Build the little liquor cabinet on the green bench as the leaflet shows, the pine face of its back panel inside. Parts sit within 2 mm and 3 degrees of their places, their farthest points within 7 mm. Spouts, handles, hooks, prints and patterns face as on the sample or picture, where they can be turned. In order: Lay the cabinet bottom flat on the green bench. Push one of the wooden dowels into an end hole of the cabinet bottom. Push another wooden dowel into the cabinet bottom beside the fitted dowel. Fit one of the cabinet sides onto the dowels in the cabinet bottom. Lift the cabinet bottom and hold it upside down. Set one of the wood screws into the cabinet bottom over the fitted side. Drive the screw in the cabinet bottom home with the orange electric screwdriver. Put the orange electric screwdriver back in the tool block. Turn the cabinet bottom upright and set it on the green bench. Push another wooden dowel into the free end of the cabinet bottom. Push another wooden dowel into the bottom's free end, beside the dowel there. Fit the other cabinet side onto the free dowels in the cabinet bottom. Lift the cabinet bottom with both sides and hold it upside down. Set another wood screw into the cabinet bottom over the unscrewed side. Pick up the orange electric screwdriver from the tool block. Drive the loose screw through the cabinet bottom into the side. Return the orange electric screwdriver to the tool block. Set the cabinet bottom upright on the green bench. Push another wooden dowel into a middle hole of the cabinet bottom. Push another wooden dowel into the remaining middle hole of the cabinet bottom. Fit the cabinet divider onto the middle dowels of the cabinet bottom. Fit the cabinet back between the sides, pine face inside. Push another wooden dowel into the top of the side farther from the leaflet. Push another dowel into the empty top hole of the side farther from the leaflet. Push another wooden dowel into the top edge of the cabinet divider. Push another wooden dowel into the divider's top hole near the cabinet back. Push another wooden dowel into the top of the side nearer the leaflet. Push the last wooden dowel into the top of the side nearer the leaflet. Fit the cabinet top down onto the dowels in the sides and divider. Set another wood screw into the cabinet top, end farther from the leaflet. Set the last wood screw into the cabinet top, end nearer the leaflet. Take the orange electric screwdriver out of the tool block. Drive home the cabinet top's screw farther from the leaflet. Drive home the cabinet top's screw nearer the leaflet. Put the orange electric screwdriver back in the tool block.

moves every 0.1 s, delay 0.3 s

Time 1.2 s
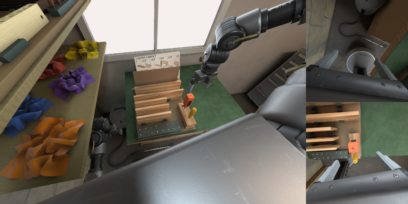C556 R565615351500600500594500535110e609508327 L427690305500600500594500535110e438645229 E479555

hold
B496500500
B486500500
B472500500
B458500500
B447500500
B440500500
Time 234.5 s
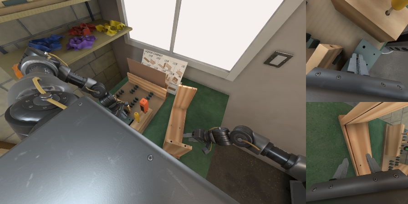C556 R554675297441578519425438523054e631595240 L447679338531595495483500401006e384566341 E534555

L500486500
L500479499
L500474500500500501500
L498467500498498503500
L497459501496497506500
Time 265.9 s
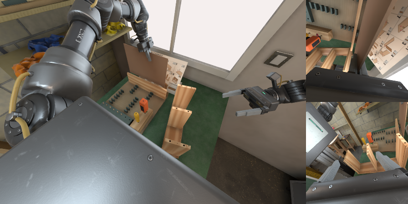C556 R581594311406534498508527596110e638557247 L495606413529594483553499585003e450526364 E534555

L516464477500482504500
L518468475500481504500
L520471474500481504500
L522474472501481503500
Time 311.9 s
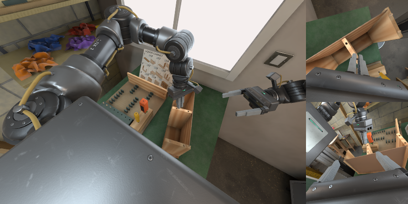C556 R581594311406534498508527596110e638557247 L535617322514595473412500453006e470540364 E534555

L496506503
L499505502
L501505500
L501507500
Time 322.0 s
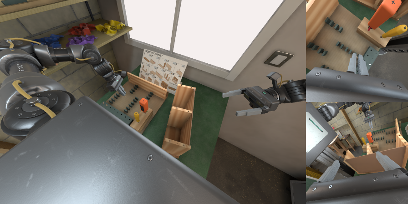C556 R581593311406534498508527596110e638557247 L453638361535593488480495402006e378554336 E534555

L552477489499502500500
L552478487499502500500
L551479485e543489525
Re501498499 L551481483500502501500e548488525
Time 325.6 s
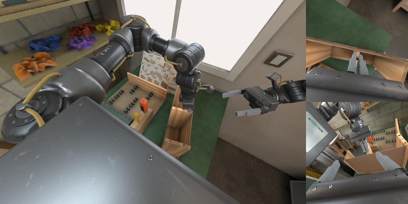C556 R581594311406534498508527596110e638557247 L549622319530595491471500404006e481546361 E534555

hold
hold
L500501499500500500510
L500501500500500500507
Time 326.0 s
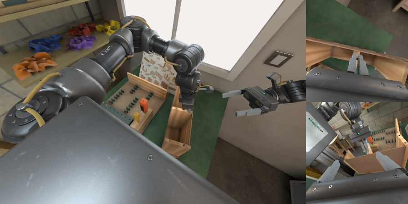C556 R581594311406534498508527596110e638557247 L549623319530595491471500404006e481546361 E534555

hold
hold
L500497500
L500494499
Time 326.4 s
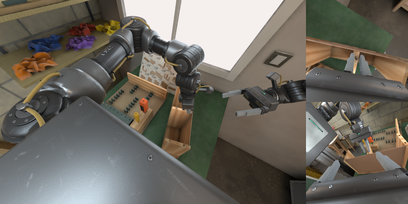C556 R581594311406534498508527596110e638557247 L549623319529595491471500404016e481547361 E534555

L500492499
L500492500
L500494500
hold
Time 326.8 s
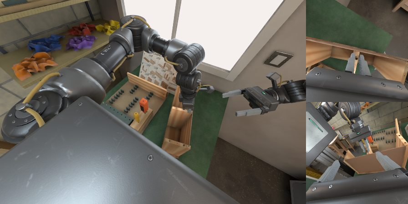C556 R581594311406534498508527596110e638557247 L549622319530595491471500404013e481546361 E534555

hold
L500500500500500500487
hold
hold
hold
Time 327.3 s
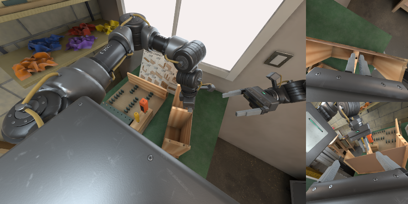C556 R581594311406534498508527596110e638557247 L549620319530595491471500404013e481544361 E534555

L499500500
L498504501
L497508502
L498513502
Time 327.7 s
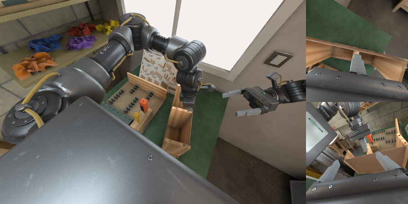C556 R581594311406534498508527596110e638557247 L550620319530595491471500404000e481544361 E534555

L499516501
L500517501
L501515501
L499507501e502500499
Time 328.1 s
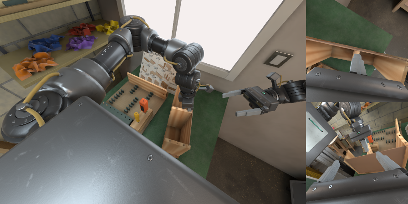C556 R581594311406534498508527596110e638557247 L549622320530595491471500404000e481546362 E534555

L497496502500500502522
L492489505
L484484509499499500500
L470489517498499500500
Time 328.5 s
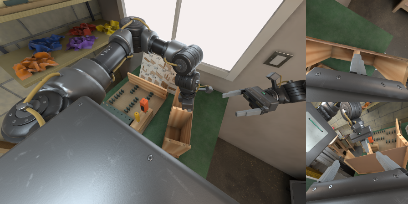C556 R581593311406535498508527596110e639557248 L549623320530595491471501404000e481547362 E534555

L459496524498499501500
L455502531497499501500
L455505534497498501500e440503508
L456506535
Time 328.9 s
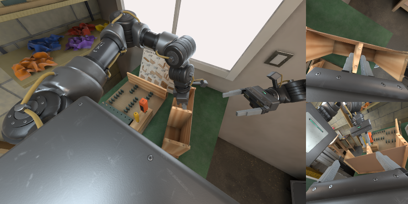C556 R581593311406534498508527596110e638557247 L540618325529595490472499404022e472543364 E534555

L456506533498499500500
L454508530498499500500
L453509530498498500500
L453511528499498500500
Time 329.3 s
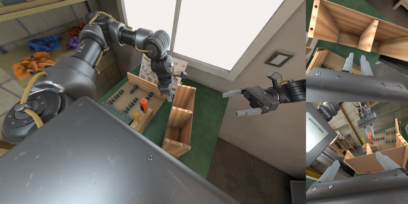C556 R581593311406534498508527596110e638557247 L522620338529595488473495404022e449544367 E534555

L453513528499498500500e450506487
L452514525e452505485
L451514523500498499500e451504482
L450515520e454507480
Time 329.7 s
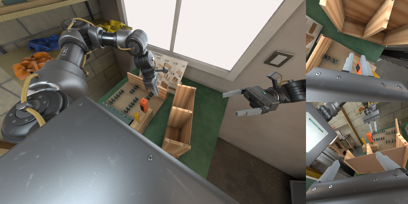C556 R581593311406534498508527596110e639557247 L503624350530594486476493403022e425549364 E534555

L449516518500498499500e457507479
L450517516
L449518515
L449520512501499500500
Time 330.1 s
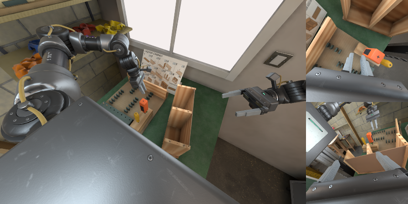C556 R581594311406534498508527596110e638557247 L483630360531594486477493403022e405551357 E534555

L449520509501498500500
L449522507501498500500
L449523505502499500500
L449524503502499500500
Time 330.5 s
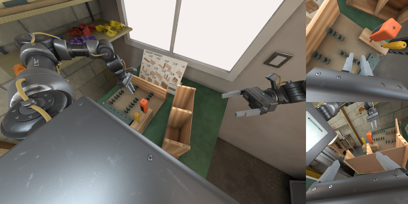C556 R581595311406534498508527596110e638557247 L462639365532594486479493402022e390554347 E534555

L450525501502499500500
L451527500502499500500
L452529498502499501500
L453531496502499501500
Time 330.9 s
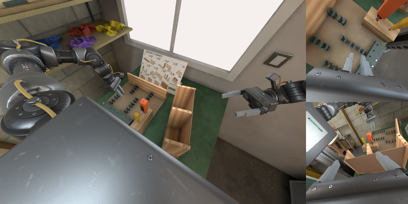C556 R581595311406534498508527596110e638557247 L441649367533594489481495402022e380556338 E534555

L455533495502499501500
L459534495503499501500
L465533495503499501500
L474527496
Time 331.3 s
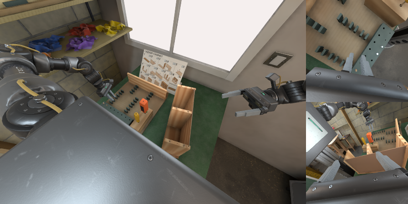C556 R581595311406534498508527596110e638557247 L421661366532594491482497402022e374556331 E534555

L483519497501500501500
L492510499
hold
hold
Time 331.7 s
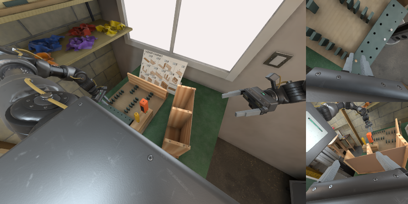C556 R581595311406534498508527596110e638557247 L408673364531595494483500402022e373557330 E534555

hold
L496504500
L493510500
L494513500
L497511500
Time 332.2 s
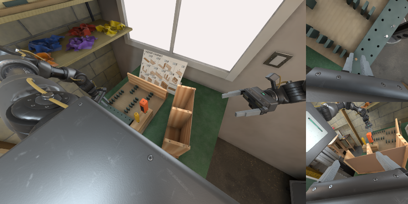C556 R581595311406534498508527596110e638557247 L407675364531595495483500402022e374558331 E534555

L499506500
hold
hold
L500500500500500501478
